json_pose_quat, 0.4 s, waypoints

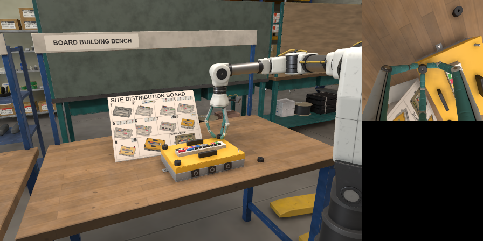R 544 -191 76, 0 0 -100, -12 99 0, 27, tips 0 -20 199, 17 10 199, -17 10 199. Base. Camera -21 723 497, 63 -72 -30, -76 -65 -3
{"arm": {"position": [0.544, -0.191, 0.076], "rotation": [0.002, 0.060, -0.998, 0.000], "gripper": 0.027, "thumb": [0.000, -0.020, 0.199], "index": [0.017, 0.010, 0.199], "middle": [-0.017, 0.010, 0.199]}, "base": [0.000, 0.000, 0.000]}

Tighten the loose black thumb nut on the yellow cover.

{"arm": {"position": [0.544, -0.191, 0.077], "rotation": [-0.001, 0.558, -0.830, -0.001], "gripper": 0.031, "thumb": [0.000, -0.022, 0.199], "index": [0.018, 0.011, 0.199], "middle": [-0.019, 0.011, 0.199]}}
